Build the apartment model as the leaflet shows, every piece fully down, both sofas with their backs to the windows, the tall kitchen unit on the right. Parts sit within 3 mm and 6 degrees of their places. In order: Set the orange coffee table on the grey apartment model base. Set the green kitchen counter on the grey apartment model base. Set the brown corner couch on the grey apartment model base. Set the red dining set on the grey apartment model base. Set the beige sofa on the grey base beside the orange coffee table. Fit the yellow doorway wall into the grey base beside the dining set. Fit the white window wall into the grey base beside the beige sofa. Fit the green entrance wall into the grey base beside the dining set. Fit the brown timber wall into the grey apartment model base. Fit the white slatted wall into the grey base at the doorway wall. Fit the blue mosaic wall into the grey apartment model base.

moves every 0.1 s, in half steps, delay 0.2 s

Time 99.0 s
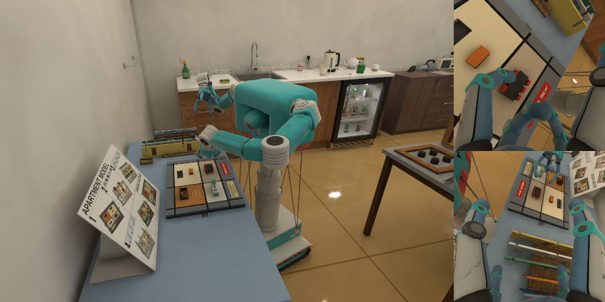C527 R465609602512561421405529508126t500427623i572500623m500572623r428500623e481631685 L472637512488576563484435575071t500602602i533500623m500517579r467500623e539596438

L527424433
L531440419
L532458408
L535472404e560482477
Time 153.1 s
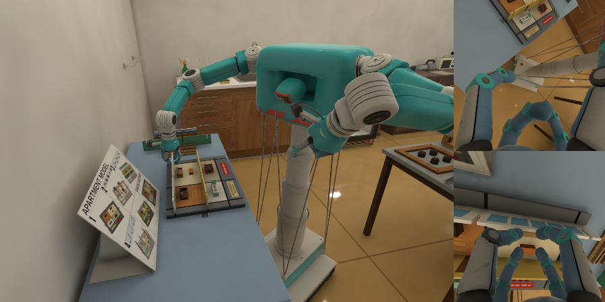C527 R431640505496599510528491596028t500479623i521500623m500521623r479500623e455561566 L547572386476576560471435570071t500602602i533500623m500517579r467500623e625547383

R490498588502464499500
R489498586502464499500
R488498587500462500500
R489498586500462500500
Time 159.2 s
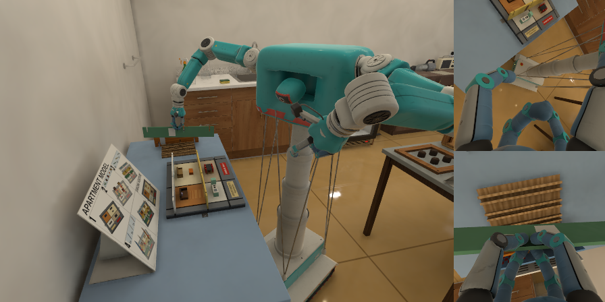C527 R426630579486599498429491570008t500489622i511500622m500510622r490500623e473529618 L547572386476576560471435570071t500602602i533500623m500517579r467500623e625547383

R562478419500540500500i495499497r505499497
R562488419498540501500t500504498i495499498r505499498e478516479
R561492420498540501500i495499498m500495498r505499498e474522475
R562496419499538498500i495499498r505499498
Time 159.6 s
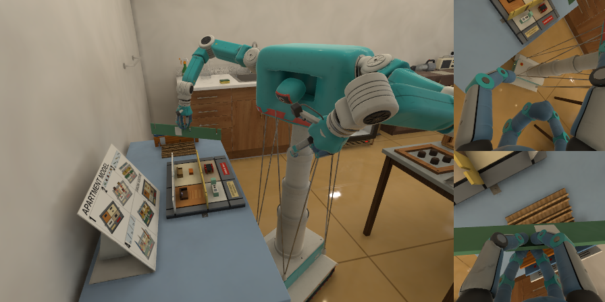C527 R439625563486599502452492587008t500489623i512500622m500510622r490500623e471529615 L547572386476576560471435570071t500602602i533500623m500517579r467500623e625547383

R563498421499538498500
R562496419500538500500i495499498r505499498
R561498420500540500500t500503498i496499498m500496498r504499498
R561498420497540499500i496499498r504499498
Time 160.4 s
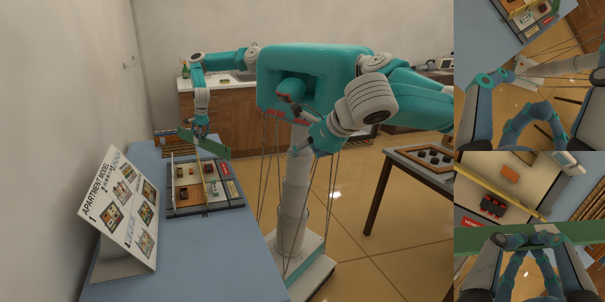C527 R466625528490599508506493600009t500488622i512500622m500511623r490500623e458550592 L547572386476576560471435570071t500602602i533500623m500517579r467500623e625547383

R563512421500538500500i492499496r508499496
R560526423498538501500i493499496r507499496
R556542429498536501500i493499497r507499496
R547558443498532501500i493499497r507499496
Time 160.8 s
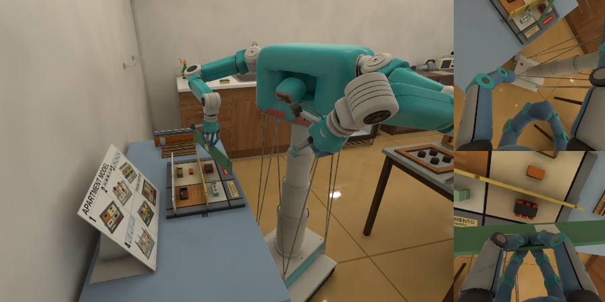C527 R479628511493599510534493594008t500489622i511500622m500510622r490500623e456563573 L547572386476576560471435570071t500602602i533500623m500517579r467500623e625547383

R535568458498526501500i493499497r507499497
R522564478500518500500i493499496r507499496
R510550493500512500500i493499496r507499496
R504526498i493499496r507498496
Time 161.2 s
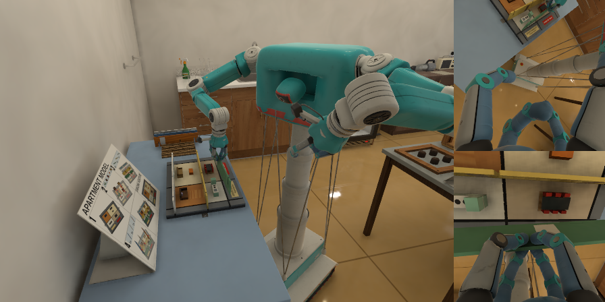C527 R487642501495599512552493585008t500489622i511500622m500510622r490500623e461576561 L547572386476576560471435570071t500602602i533500623m500517579r467500623e625547383

Ri493498497r507498497
Rt500506497i493498497r508498497
Ri492498497m500492496r508498497
R499498503499500498500i493498496r508498496
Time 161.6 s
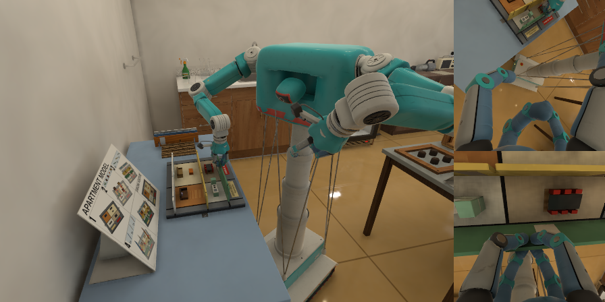C527 R487646501495599512554493584008t500489622i511500622m500510622r490500623e463578561 L547572386476576560471435570071t500602602i533500623m500517579r467500623e625547383

R496500509496500493500t500505497i493498496m500493496r507498496
R491502513496500488500t500505498i494498497m500494497r506498497
R492504511497500490500t500504498i495498497r505498497
R498506505t500505497i494498497r506498497
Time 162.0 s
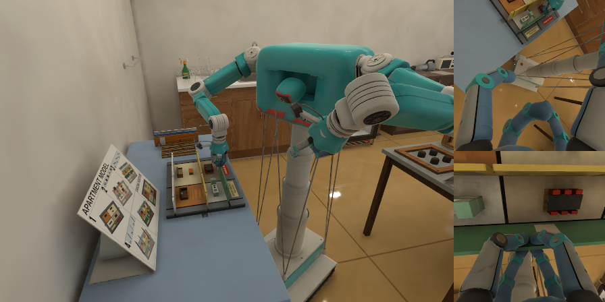C527 R486646502500600510554492584008t500489622i511500622m500510622r490500623e462578564 L547572386476576560471435570071t500602602i533500623m500517579r467500623e625547383

R503504501500500500500t500505497i494498497r506498497
R504502500i494498497r506498497
Rt500506497i493498497m501493496r507498496
R504500503i492498497m501492496r508498496
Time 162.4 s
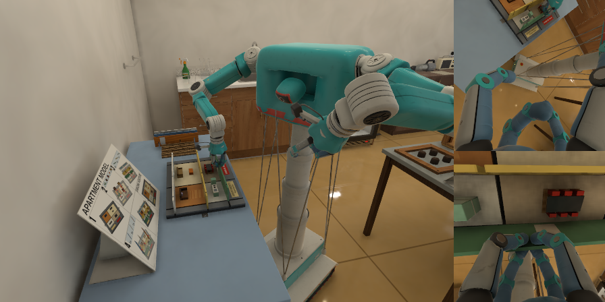C527 R486648503502600510554491584008t500489622i511500622m500510622r490500623e462578565 L547572386476576560471435570071t500602602i533500623m500517579r467500623e625547383

R505500502i492498496r508498496
Ri492498496r508498496
R500500500502500499500i492498496r508498496
R497504499504500498500i493498496r507498496
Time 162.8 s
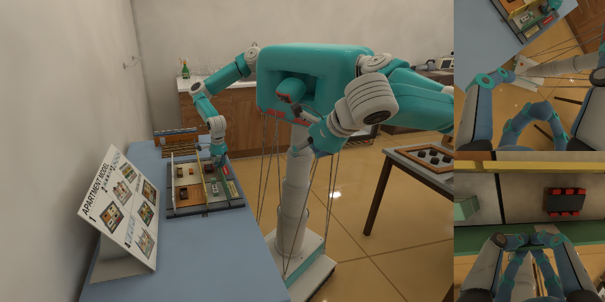C527 R487648503502600510554491584008t500489622i511500622m500510622r490500623e463578565 L547572386476576560471435570071t500602602i533500623m500517579r467500623e625547383

R497506499504500498500i493498496r507498496
R499506498504500498500i493498496r507498496
R502506499i493498497r507498497
Rt500507497i492498496r508498496
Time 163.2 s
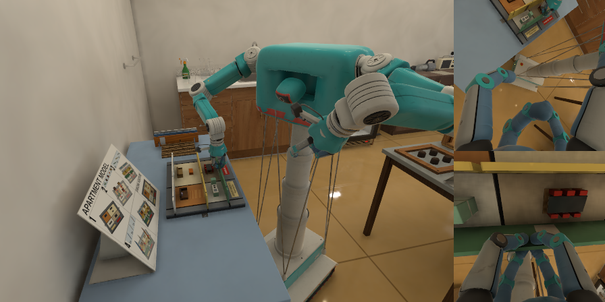C527 R486650502503599512553488584008t500489622i511500622m500510622r490500622e463579563 L547572386476576560471435570071t500602602i533500623m500517579r467500623e625547383

R501500502i492498496r508498496
Ri492498496r508498496
Rt500505497i493498496r507498496
Ri494498497m501494497r506498497
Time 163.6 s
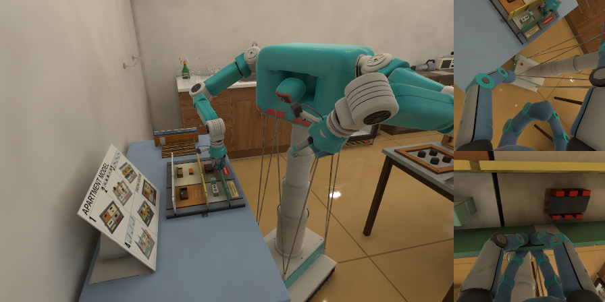C527 R486651502503599513553488584007t500489622i511500622m500510622r490500623e463580563 L547572386476576560471435570071t500602602i533500623m500517579r467500623e625547383

Rt500504498i495498498m501495498r505498498
R500492500i495498498r505498498
R500486500t500505497i494498497m501494497r506498497
R500484500i494498497r506498497
R503484501498500501500t500504498i495498497m501495497r505498498
R504482498494502505500i495498497r505498498
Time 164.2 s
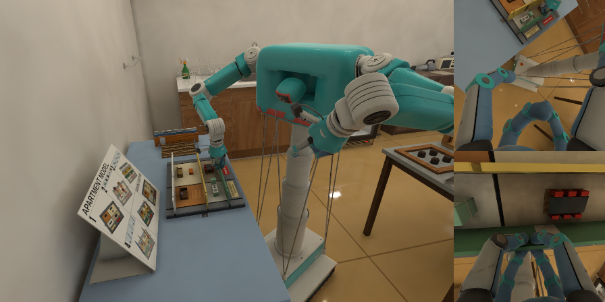C527 R486649502503599513553488584008t500489622i511500622m500510623r490500623e463579563 L547572386476576560471435570071t500602602i533500623m500517579r467500623e625547383

R504482496490504507500t500506497i494498497m501494497r506498497
R505488497492502506500i493498497m501493497r507498497
Ri493498497r507498497
R501496502500500500500i493498497r507498497
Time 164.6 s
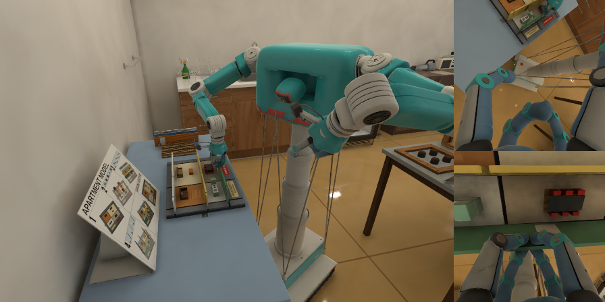C527 R486646501500600508555493583008t500489622i511500622m500510622r490500623e462578565 L547572386476576560471435570071t500602602i533500623m500517579r467500623e625547383

Rt500505498i494498497r506498497
Rt500504498i495498497m501494497r506498497
R500498500i495498498m501495497r505498497
R502500499499498498500i496498498m501496498r504498498
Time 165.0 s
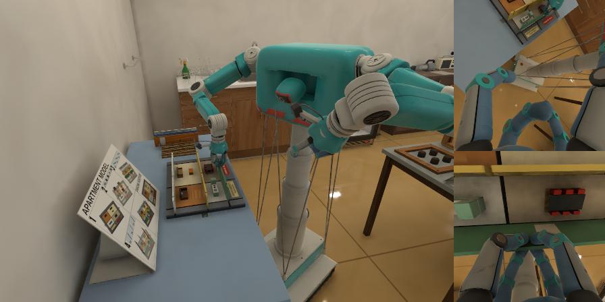C527 R486646501500600507555494583008t500489622i511500622m500510623r490500623e462578565 L547572386476576560471435570071t500602602i533500623m500517579r467500623e625547383

R503502501501498497500t500503498i496498498r504498498
R503504501501498497500i496498498r504498498
R501506502t500504498i496498498r504498498
R504504503t500506497i495498497m501494497r506498497
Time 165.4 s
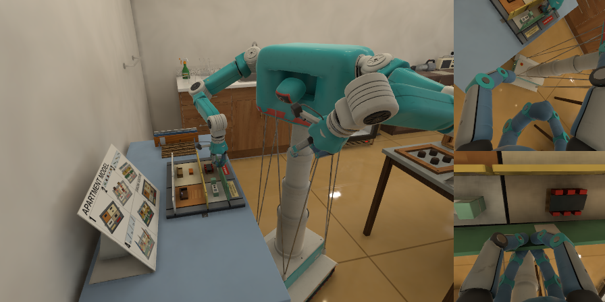C527 R486647501501600508554493584008t500489622i512500622m500511623r489500623e463578565 L547572386476576560471435570071t500602602i533500623m500517579r467500623e625547383

R504502503i493497497m501493497r507498497
R505500502t500506497i493497497m501493496r507498496
R505500502i493497497r507498496
R505498502t500505497i494497497r507498496
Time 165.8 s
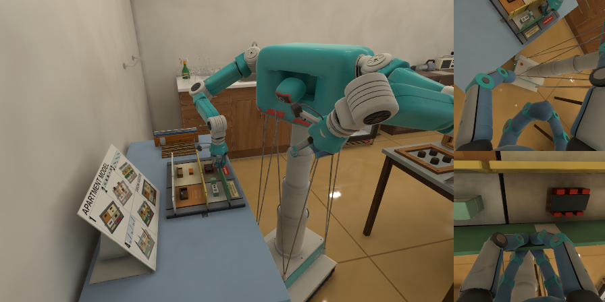C527 R487648501501600508554493584008t500489622i511500622m500510623r490500623e463579565 L547572386476576560471435570071t500602602i533500623m500517579r467500623e625547383

R504498500i494497497r506498497
R500502500502500499500t500506497i494497497r507498497
R497504499504500498500t500507497i492497496m501492496r508498496
R497506499504500498500t500507496i492497495m501491495r509498495
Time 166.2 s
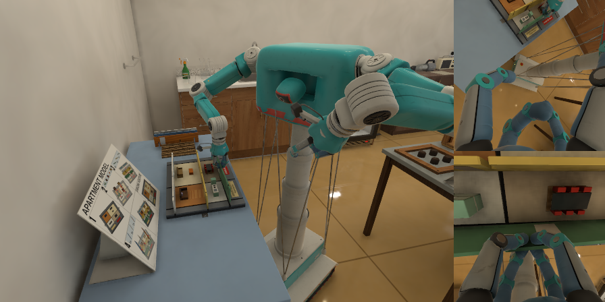C527 R488649501501600508554493584008t500489622i511500622m500510622r490500623e463579564 L547572386476576560471435570071t500602602i533500623m500517579r467500623e625547383

R499506498504500498500i492497496r509498496
R500506500t500506497i493497497m501492496r508498496
R500502500i493497497r508498496
Ri492497496r508498496
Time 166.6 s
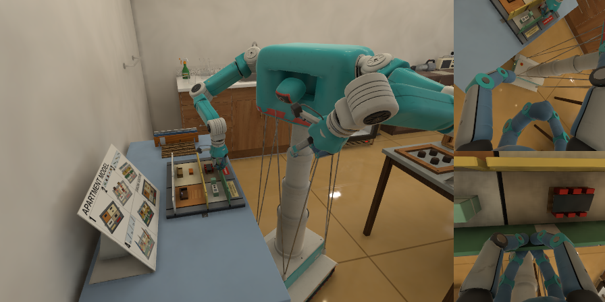C527 R487651501503599511554490584007t500489622i511500622m500510622r490500623e464580563 L547572386476576560471435570071t500602602i533500623m500517579r467500623e625547383

Ri492497496r508498496
Ri493497496r508498496
Rt500505497i493497497m501493496r507498496
R501500502t500504498i495498498m500495498r505498498
Rt500501499i498499499m500498499r502499499
Rt500499500i501500500m500501500r499500500
Rt500498500i502500500m500502500r498500500
Rt500497500i503500500m500503500r497500500
Rt500496500i504500500m500504500r496500500
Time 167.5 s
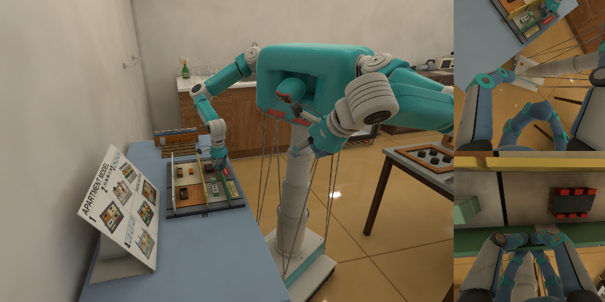C527 R487651501503599511554490584011t500488622i513500622m500512622r488500623e464580563 L547572386476576560471435570071t500602602i533500623m500517579r467500623e625547383

Rt500492500i509500500m500509500r490500500
Rt500494501i507500501r492500500
Rm500506501
Rt500498501
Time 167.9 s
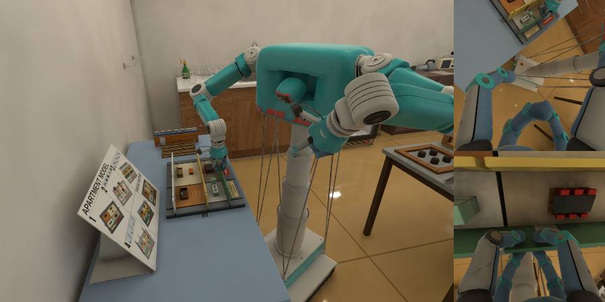C527 R487651501503599511554490584024t500481622i519500622m500519622r481500623e464580563 L547572386476576560471435570071t500602602i533500623m500517579r467500623e625547383

hold
hold
R501478502
R498456505501504502500
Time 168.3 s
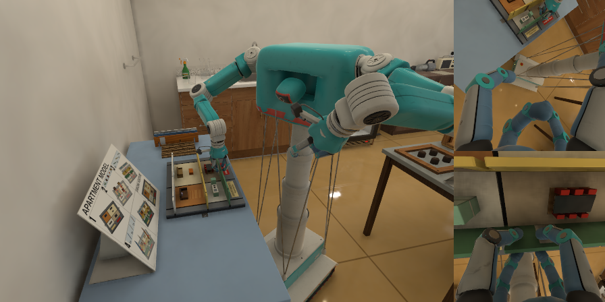C527 R487651501503599511554490584029t500479623i521500623m500521623r479500623e464580563 L547572386476576560471435570071t500602602i533500623m500517579r467500623e625547383

R481446525500514504500e482466522
R463450547501524506500
R447468569502530508500
R440488582502534508500
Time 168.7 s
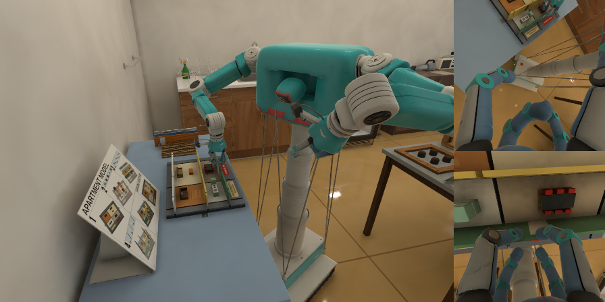C527 R483642506501599511562491578029t500479623i521500623m500521623r479500623e460574569 L547572386476576560471435570071t500602602i533500623m500517579r467500623e625547383

R437496583501538511500
R437498583499538512500
R437498583498536510500
R438498585496536511500
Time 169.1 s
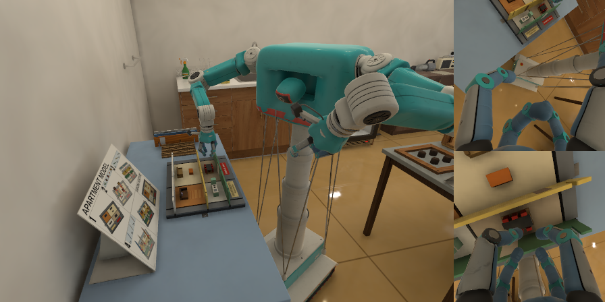C527 R469641524497599511581496558029t500479623i521500623m500521623r479500623e460567587 L547572386476576560471435570071t500602602i533500623m500517579r467500623e625547383

R437496583496536511500
R437496583496536509500
R435498584496536509500
R436498586494536510500
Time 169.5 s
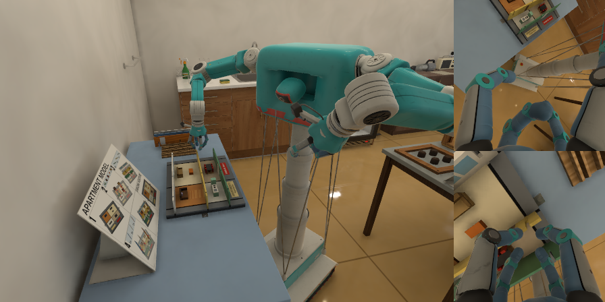C527 R455641541493599510594503534029t500479623i521500623m500521623r479500623e464557602 L547572386476576560471435570071t500602602i533500623m500517579r467500623e625547383

R438498585493536508500
R437498583492536506500e518454536
R434496582490536507500
R437496583490536507500
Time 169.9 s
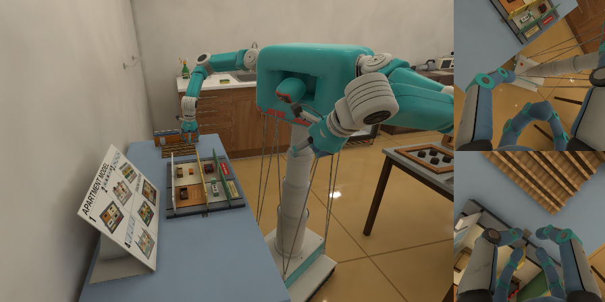C527 R440641559490599507599510507029t500479623i521500623m500521623r479500623e468548612 L547572386476576560471435570071t500602602i533500623m500517579r467500623e625547383

R438498585490536507500
R437496583489536505500
R437496583490536503500
R437498583490536503500
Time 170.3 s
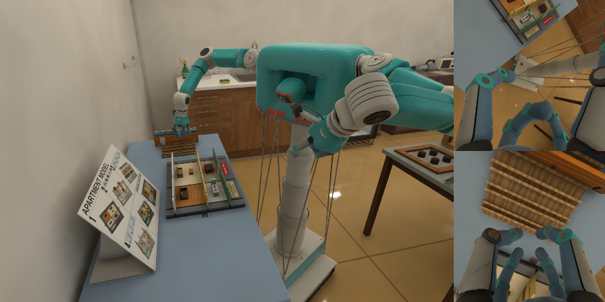C527 R426641577487599503597513479029t500479623i521500623m500521623r479500623e472542617 L547572386476576560471435570071t500602602i533500623m500517579r467500623e625547383

R439500580490534503500
R443502573489532501500
R460512554491524500500
R475520535496516500500
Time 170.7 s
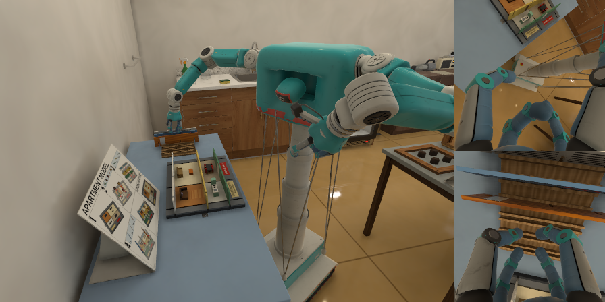C527 R413642594487599498588511454029t500479623i521500623m500521623r479500623e473544618 L547572386476576560471435570071t500602602i533500623m500517579r467500623e625547383

R488516517498508501500
hold
hold
hold
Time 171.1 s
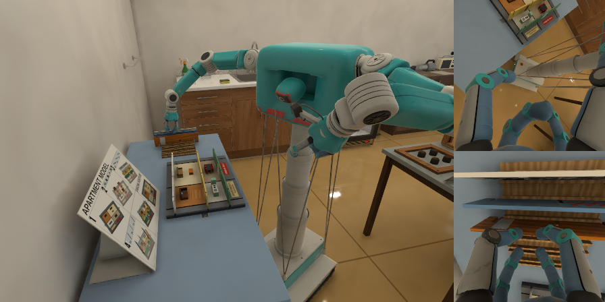C527 R409645598486599497584510447029t500479623i521500623m500521623r479500623e472548617 L547572386476576560471435570071t500602602i533500623m500517579r467500623e625547383

R503512501
R503526501
R503530501
R501526502
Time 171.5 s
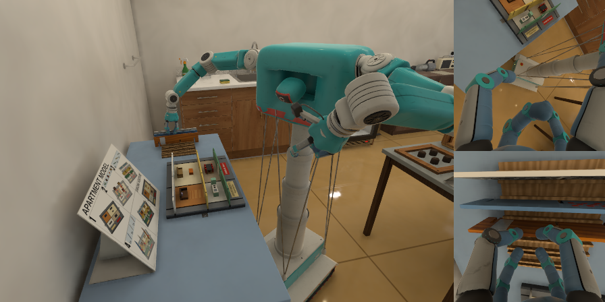C527 R409648598486599497584510447029t500479623i521500623m500521623r479500623e472550617 L547572386476576560471435570071t500602602i533500623m500517579r467500623e625547383

R501520502
R502514499
R500506500
hold
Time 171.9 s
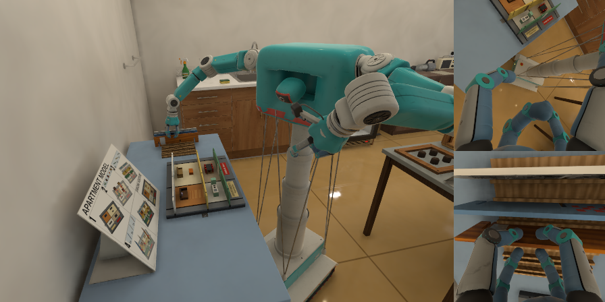C527 R409653598486599497584510447029t500479623i521500623m500521623r479500623e472555615 L547572386476576560471435570071t500602602i533500623m500517579r467500623e625547383

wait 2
Rt500505500i495500500m500495500r508500500
Rr510500500
Rt500506500i495500500m500495500r505500500
Rt500505500i495500500m500494500r505500500
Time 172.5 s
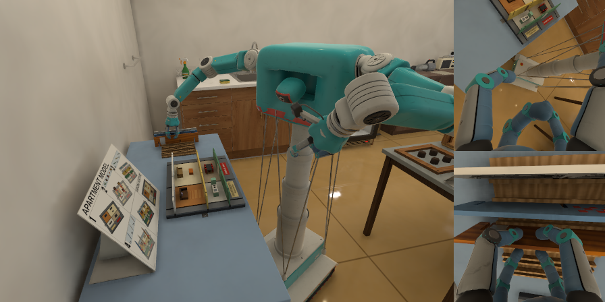C527 R409653598486599497584510447025t500481623i519500623m500520623r481500623e472555615 L547572386476576560471435570071t500602602i533500623m500517579r467500623e625547383

Rt500505500i495500500m500495500
Rt500506497i491500496m500491496r509500496
Rt500502500i497500500m500497500r501500500
Rt500503498i496500498m500495498r505500498
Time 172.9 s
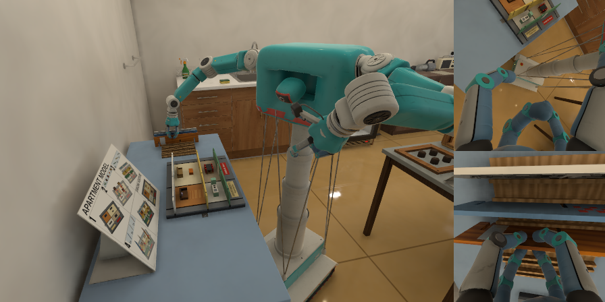C527 R409653598486599497584510447013t500487623i514500623m500513623r487500623e472555615 L547572386476576560471435570071t500602602i533500623m500517579r467500623e625547383

Rt500506497i492500496m500491496r509500495
Rt500508496i489500494m500489494r512500494
Rt500506497i492500496m500492495r509500495
Rm500493496r508500496
